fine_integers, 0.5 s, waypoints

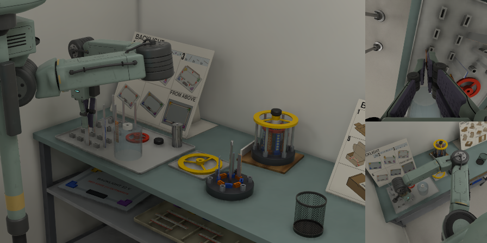R 561 139 84, 0 0 -100, 96 27 0, 3. Camera -604 -1301 827, 70 61 -37, 67 -75 2
56121,13915,8437,18915,25020,11,350

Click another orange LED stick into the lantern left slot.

56046,13833,9636,18914,25020,11,1
